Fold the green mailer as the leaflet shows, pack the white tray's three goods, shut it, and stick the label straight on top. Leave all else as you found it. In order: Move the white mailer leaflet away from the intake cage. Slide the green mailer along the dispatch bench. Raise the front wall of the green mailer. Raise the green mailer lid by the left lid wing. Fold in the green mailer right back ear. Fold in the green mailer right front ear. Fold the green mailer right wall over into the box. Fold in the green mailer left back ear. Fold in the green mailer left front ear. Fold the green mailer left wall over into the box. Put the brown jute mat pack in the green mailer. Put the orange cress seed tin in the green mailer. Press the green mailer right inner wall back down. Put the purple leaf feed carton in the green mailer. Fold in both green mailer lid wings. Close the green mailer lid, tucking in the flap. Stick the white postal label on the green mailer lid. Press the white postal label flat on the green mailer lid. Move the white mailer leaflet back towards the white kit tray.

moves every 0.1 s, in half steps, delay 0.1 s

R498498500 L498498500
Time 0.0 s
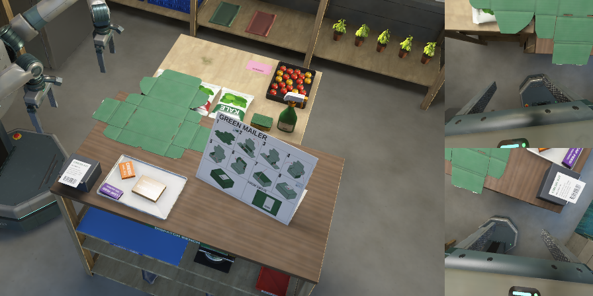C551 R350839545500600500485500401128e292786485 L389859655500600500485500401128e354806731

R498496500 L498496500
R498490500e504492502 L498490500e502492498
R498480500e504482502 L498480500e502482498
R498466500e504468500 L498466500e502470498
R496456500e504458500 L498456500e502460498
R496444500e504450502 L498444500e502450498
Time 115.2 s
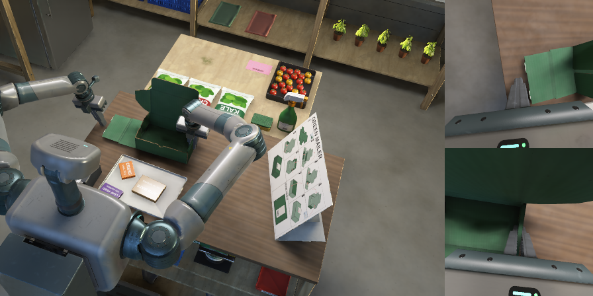C551 R492878550499599517596506472009e538778474 L394881578524597507593479469000e312798521

hold
hold
hold
L518494495498498490500
L534492490493498478500
R500518496496500498500 L539486488490500468500
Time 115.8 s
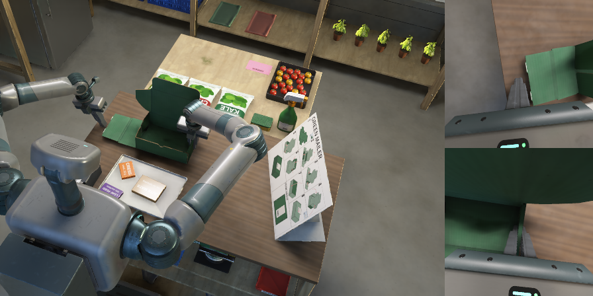C551 R492878550498599517596506472009e538778474 L395881577526596507593477470000e312799521

R500518496496500494500 L537480488488500461500
R500520496494500490500 L534470490488500457500
R500518496494500490500 L537462488488500453500e475524481
R498518496496500494500 L549456486488502451500
L559454483485500447510
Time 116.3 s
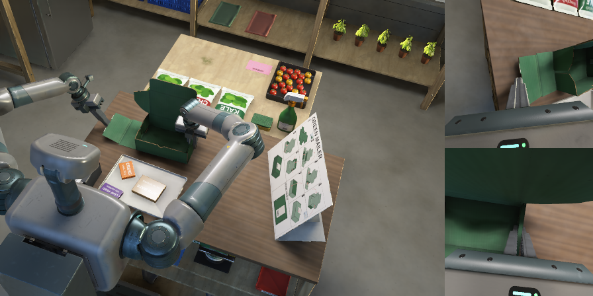C551 R492878550505599515596500472009e535777477 L400877575550586500583452473000e307803517

R500518496 L569454481485500447508
L567458481485500449518
L561468483488500455500
L557478483490500460540
L551490485492500468500
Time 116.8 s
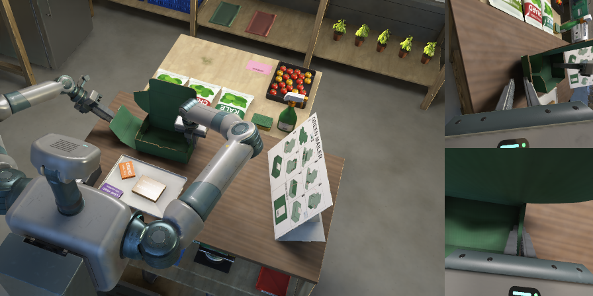C551 R492878550505599515596500472009e535777477 L412869572576565492563425479043e306812514

L549498486493500474515
L555494481493500474500
L565486477493500474500e524536501
L571480475497500488500
L573478474502500508496
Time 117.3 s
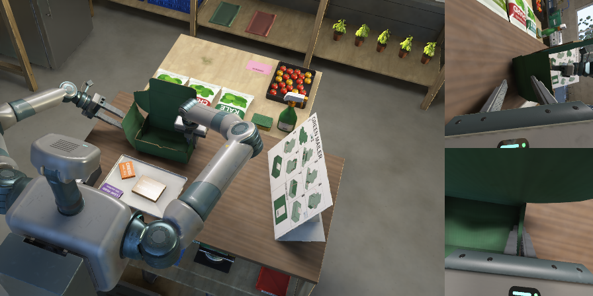C551 R492878550505599515596500472009e535777477 L423867569586549489547413484066e309819514

L567480477508500532500
L557486481512500545500
L549492486517500555500
L543496488517500557500
L541500488519500559500e587400556
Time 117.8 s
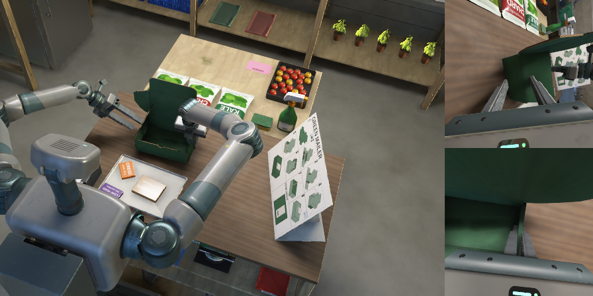C551 R492878550504599515596500472009e535777476 L434865565573568492565427478062e317805522

L539502488517500559500
L538508490519500561500
L534508490517500559500
L526506495514500543500
L514504497
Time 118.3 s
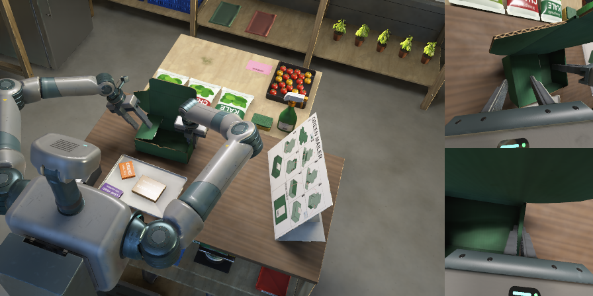C551 R492878550505599515596500472009e534777477 L441865562542591502587460471062e337789531

hold
hold
L500502500500500502500
hold
L500502498500500504497
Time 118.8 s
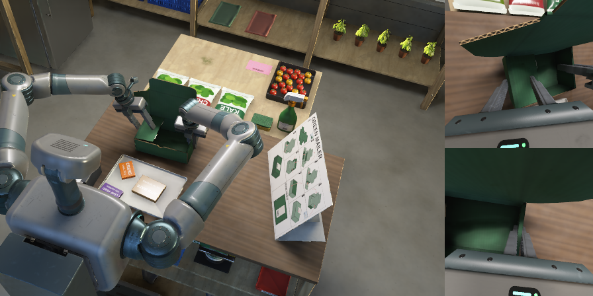C551 R492878550504599515596500472009e534777477 L443866562536593504590467471062e340788531

L500506498505500516500
L500512498507500530496
L500516500512500539500e589464514
Re492512506 L498520500512500543497
L494528502510500536500
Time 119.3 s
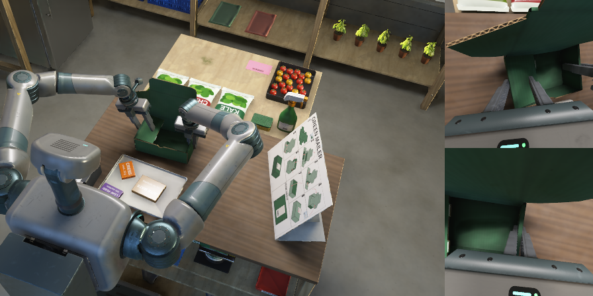C551 R492878550505599515596500472009e534777477 L443868562522597508593481469052e350783533

L492536502507500522497
L486548505502500508500
L480556507502500500497
L481546513512500501500
L485528519526498507497
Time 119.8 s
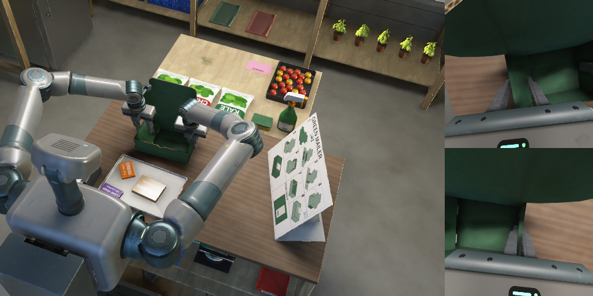C551 R492878550504599515596500472009e534777477 L441875563511599512595493469046e354785533

L495510528544498504500
L502500536556498495497
L506494540561500487500
L506494542565500483497
L508492542565500481500
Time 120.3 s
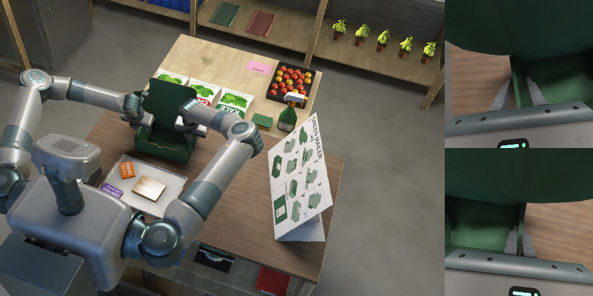C551 R492878550504599515596500472009e534777477 L440877569512590541595501469038e352786533

L508492544567500481497e488554497
L508492542563500481500
L506494538557500485497
L503496530541500488500
L501498522528498495497
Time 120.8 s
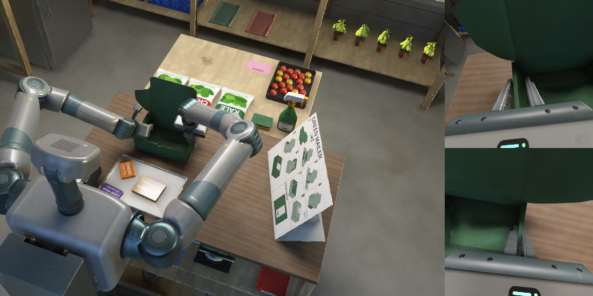C551 R491878550505599515595500470009e534777477 L442876576523565573595501469033e350796532

hold
L494500510508496502497
L494502508504498502500
L492502508502498502497
hold
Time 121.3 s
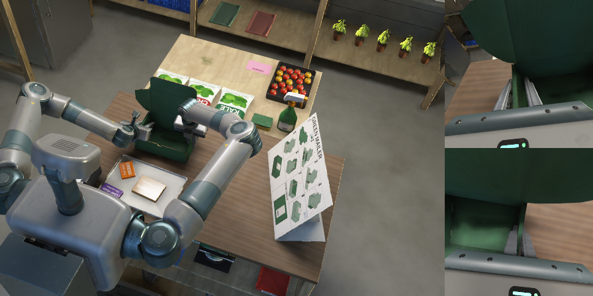C551 R491878551504599515595500470009e533777477 L443875577526557578595501469027e350799532

L492502508500496502497
hold
L490502508502496504497
hold
L490502508502496504497
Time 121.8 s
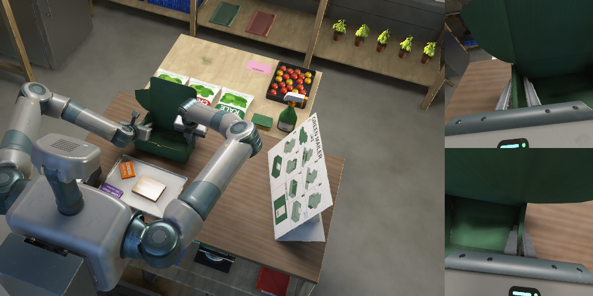C551 R491878551504599515595500470009e534777477 L443875577526557578595500468025e350799532

hold
L490502508502496504497
L490510508
L492518508502496504497
L492526508e518510501
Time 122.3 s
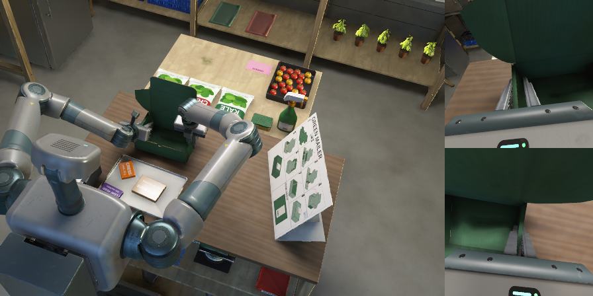C551 R491878551504599514595500470009e533777477 L443875577527557578595499468024e349799532

L490534508e516518499
L490542508e518520499
L490550508
L490556506
L488558505
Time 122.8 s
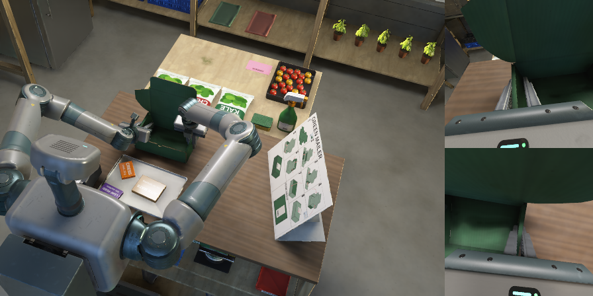C551 R491878551504599514595500470009e533777478 L443877577527554580595499468026e350802532

L488554505492496510507
L488552505
hold
hold
hold
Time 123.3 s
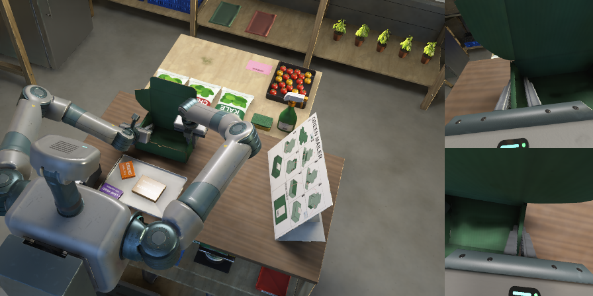C551 R491878551504599514595500470009e533778478 L443878577527555579595499468027e351802532

hold
hold
L486518505498496506490
L486498507
L486492505e500488502
L488492505500498508490e508482504
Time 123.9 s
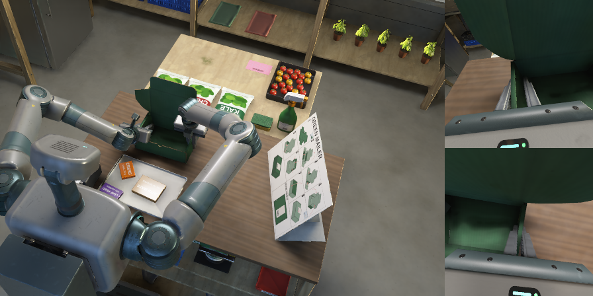C551 R491878551504599514595500470009e533777477 L443878577527556578595498469023e350802532

L492492504500498508490e510484504
L494496504500498508491
L496498504500498506492
L498500502500498506494
L500500502500498504495
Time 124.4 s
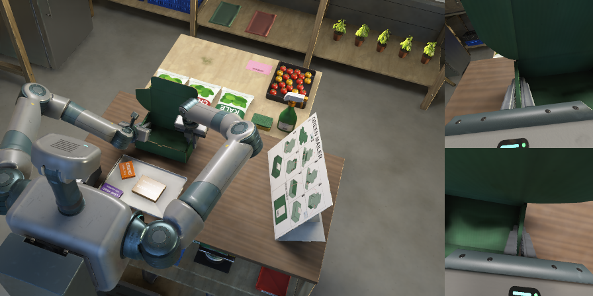C551 R492878551504599514595501470009e534777477 L442877578525557578595500469009e350800532

L500500502500498502495
hold
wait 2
L500506504
L500512504
L500518504
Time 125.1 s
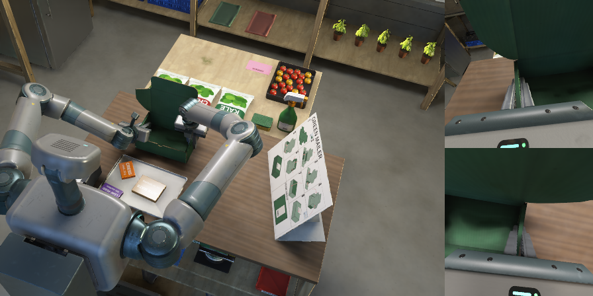C551 R492878551504599514595501470009e534777477 L442878578525557578595501469009e350800532

L500522504
L500528504
L500536504
L500542504
L498548504
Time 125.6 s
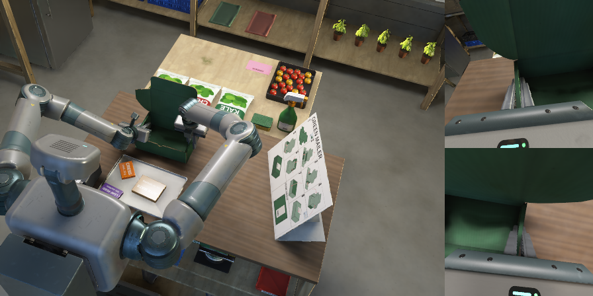C551 R492879550504599514595500470009e533777477 L442878578526557578595500468009e350801532

hold
L498548504500496504510
L498548504500496502503
hold
L498534510506496502500
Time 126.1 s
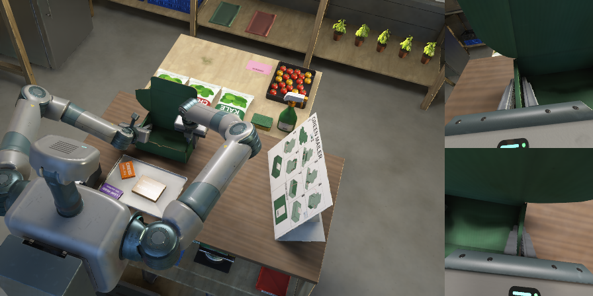C551 R492879550504599514595500470009e533778477 L442880577525560576595500468012e350801532

hold
hold
hold
hold
R500508494500498500500 L500510504508500502500e510510500
R498502496500500500525 L500498494504502502518e502490502
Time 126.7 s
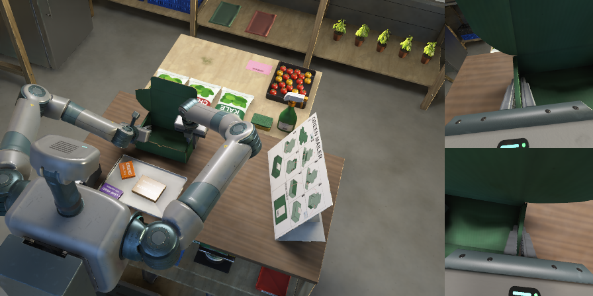C551 R492879550504599514595500470009e533777477 L442881577525562574595500468012e350800532

R498500496 L500494492502504502500e502488502
Le500498500
hold
R500486494 L498488494
R500462496 L496452490
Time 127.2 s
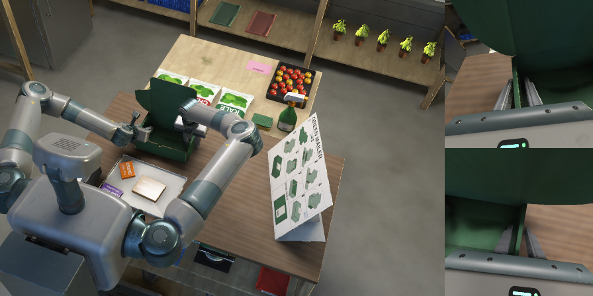C551 R492879550504599514595500470034e534776477 L442880576526563574594500467030e349799532

R500430498 L491412486e486446503
R500402498 L489378479e480422503
R498390494502498500508e503438488 L483366471500502502503e470412499
R483402473502482500500 L471370477498514506500e441402491
R463420448502464500511 L459378490494532510505
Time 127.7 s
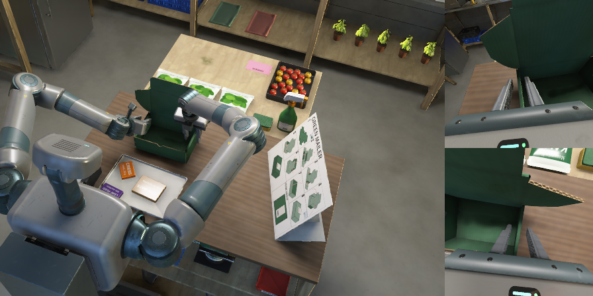C551 R491862550504599515596500472042e536766474 L439860572527562574594501465033e343785532

R440454419500444500500 L450396508491550516500
R427482399500430500512 L447414519489564519504
R423500394500424500500 L453428524489570519500
R425510394500426500500 L461440526489570517500e432394451
R431514403500432500511e512508489 L471448521489564515504e466396460
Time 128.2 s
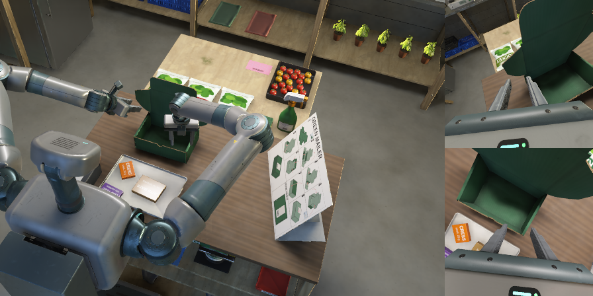C551 R478857532498599516599500514065e541761470 L430844576544571555573508432042e322764524

R442514417500440502500e506508494 L481454519491556512500
R450512428500448502500 L485458519495548512500
R455514434500454502512 L487464519494542510503e502468490
R453516434500454500500 L489468519495542512500e492518502
R451518430500450500500 L489470517493546512500e483558511
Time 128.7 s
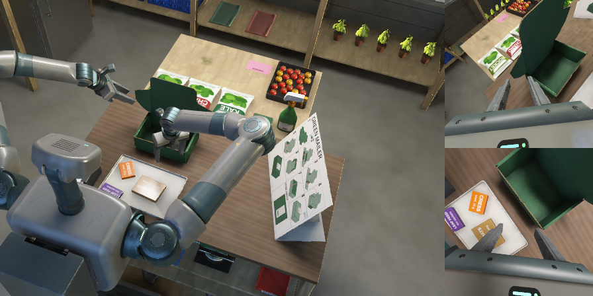C551 R468860518492599515587500549088e542762469 L426836580552578535546509412049e320752520

R446520427500446500500 L489472515493550512500e489578519
R442524421500440502510 L487468515491558514503e511574525
R436530411500432502500 L487464517489566517500
R438532411500434502505 L489460521489574519503
R446528423500442500500 L491460520487576521500
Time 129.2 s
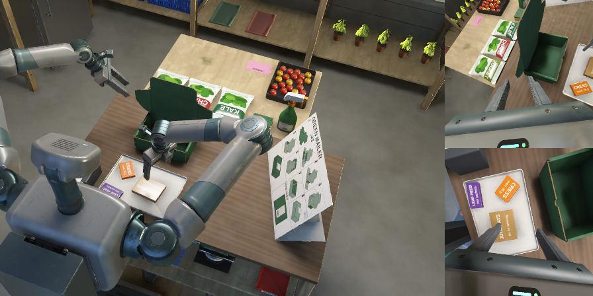C551 R456865503486598511561500579103e539765471 L423831585552585510508506401055e323764524

R461520444500458500500 L493464518489570517500
R474512463500474500500 L495472512491558514500
R487506479500486502500 L496480506494542510500
L498486502
L498492500500512504500
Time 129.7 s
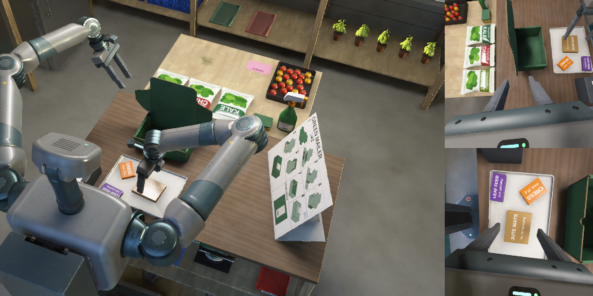C551 R450868496484598508544500590103e537768474 L422826588543589487471499404055e340766530

hold
hold
L500498498
L500498498500500500500
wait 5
R500498496 L500496494
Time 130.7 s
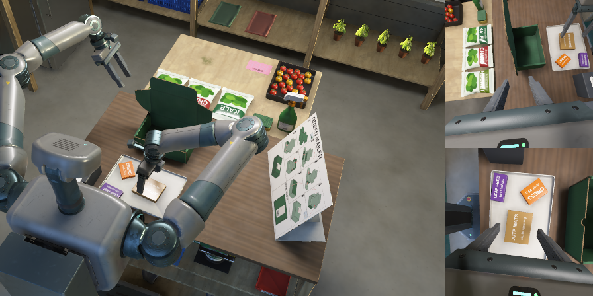C551 R450868496484598508544500590103e537768474 L421825588542590486469499405055e341766530

hold
hold
R500498496
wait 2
R500534496e494522508
R500568496500498500500
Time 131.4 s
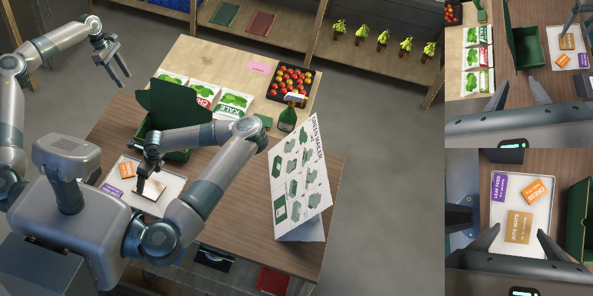C551 R450869496484598508544500590103e537768474 L421825588542590486469499405055e341766530

R500584496
R500576498
R502550498
hold
hold
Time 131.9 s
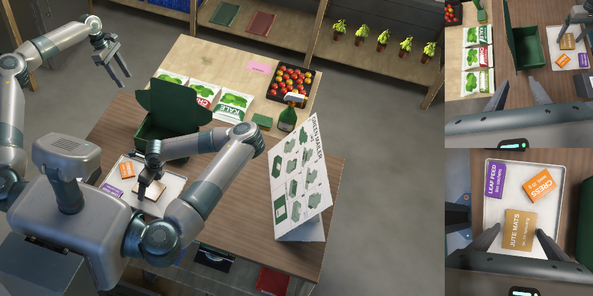C551 R450882496484598507543500590103e536777476 L421825588542590486469499405055e340766530

R500502496500500500497
hold
R500498498500500500497
hold
R502498498502500500497
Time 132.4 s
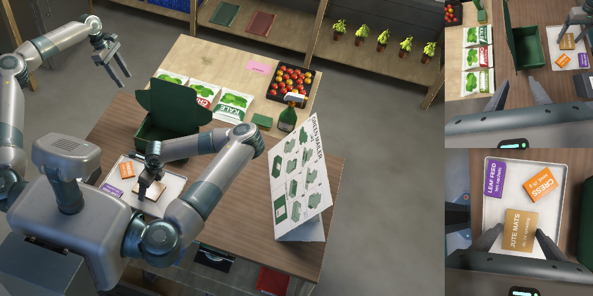C551 R450882496484598507543500590097e536778476 L421825588542590486469499405055e340766530

hold
R502498498500500500497
hold
R500498498500500500497
hold
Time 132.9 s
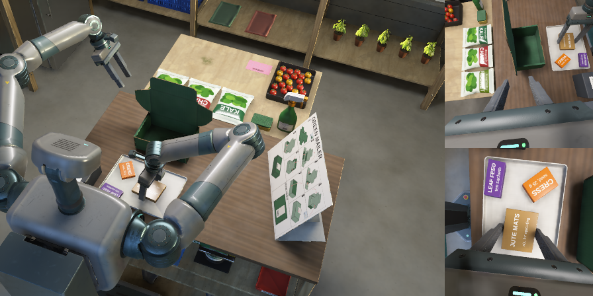C551 R450882496484598508543500590088e536778476 L421825588542590486469499405055e340766530

R500500498500500500497
hold
R500500498500500500497
hold
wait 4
R500480496
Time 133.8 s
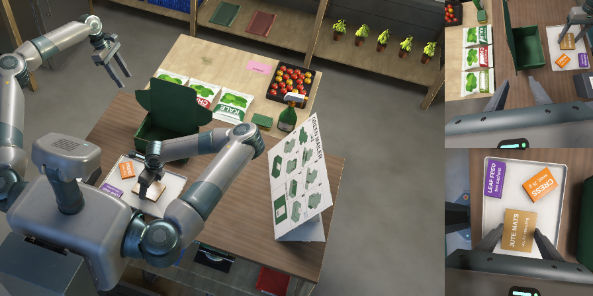C551 R450882496484598508543500590084e536778476 L421825588542590486469499405055e341766530

R502458500500504500500
R503430516500518500500
R506412538500536500500e498440492
R507412562500556500500e494438494
R508418584500572500500
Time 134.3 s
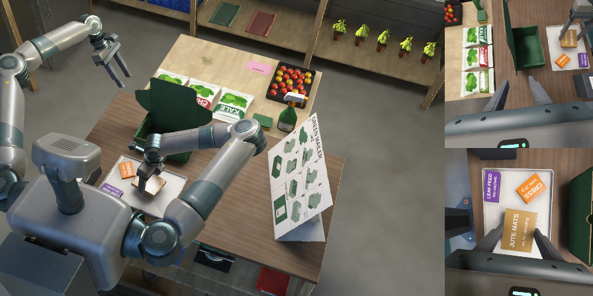C551 R451870500485598510556500583084e536769475 L421825588542590486469499405055e340766530

R511430600500582500500
R509440612500586500500
R512450622502588500500
R510458630502590500500e447486529
R511468640502590500500e434490535
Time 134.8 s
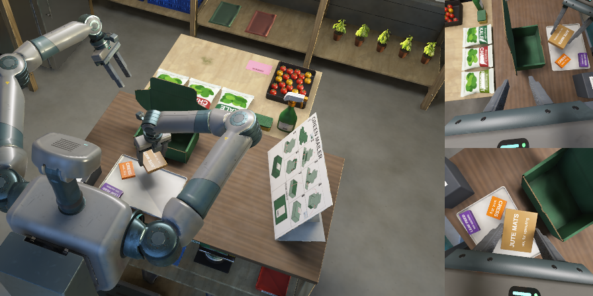C551 R453859522493598516592500539084e530763477 L421825588542590486469499405055e341766530

R509476648502588500500e422500542
R508488658502586500500e410520548
R506498658502582500500e400532551
R505504638502570500500e404540547
R503506608502554500500e418534536
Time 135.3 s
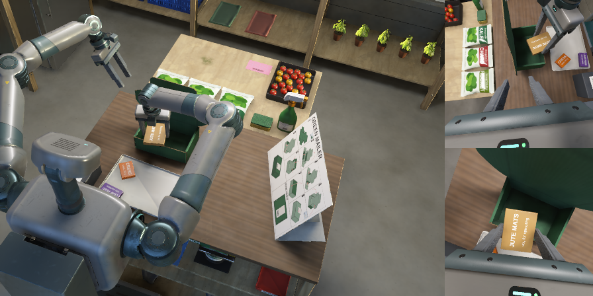C551 R454857552503599516599500483084e513765486 L421825588542590486469499405055e340766530

R503504570502534500500
R502502540504518500500
hold
R502500506
hold
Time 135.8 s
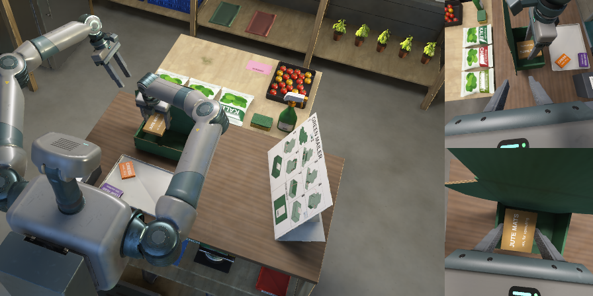C551 R455858562506598517595500468084e506768489 L421825588542590486469499405055e340766530

hold
hold
hold
R502534496 L502498496
R504572498
R504604496
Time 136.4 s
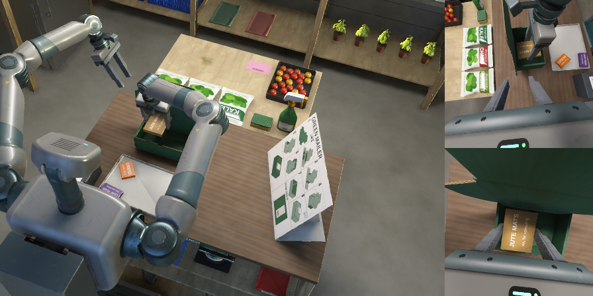C551 R455862562506598517595500469084e506771489 L421825588542590486469499405055e340766530

R504612498e485578513
R502602498e484568509
R502582496
R500552496
R500526496500500500510
